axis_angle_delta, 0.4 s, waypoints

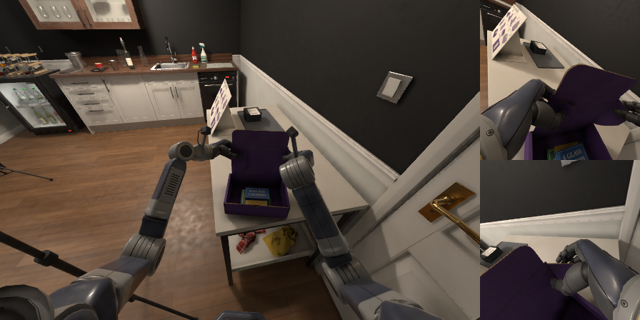R 610 -165 202, 75 29 -59, 35 -94 -1, 34, tips 15 23 124, 21 71 126, 4 71 125, -13 72 122, -27 77 109. L 632 28 182, -1 -87 -50, -100 1 2, 3, tips 15 -38 123, 20 -55 125, 5 -56 124, -12 -56 122, -28 -56 109. Base. Head 3 40. Camera 119 5 593, 76 4 -65, 5 -100 0

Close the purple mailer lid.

right position: -2.8 -2.8 0.0; rotation: 0.03 0.02 1.00 14.5; gripper: 4.8; thumb: 0.0 -0.7 0.0; index: 0.0 0.6 0.0; middle: 0.0 0.7 0.0; ring: 0.0 0.8 0.0; little: -0.1 0.3 0.0
left position: 0.0 0.0 0.0; rotation: 0.03 0.55 0.84 0.2; gripper: 0.0; thumb: 0.4 -3.2 -1.7; index: -0.1 2.0 -1.0; middle: -0.1 1.2 -0.6; ring: 0.1 0.2 -0.1; little: 0.1 0.1 0.0
base: 0.0 0.0 0.0
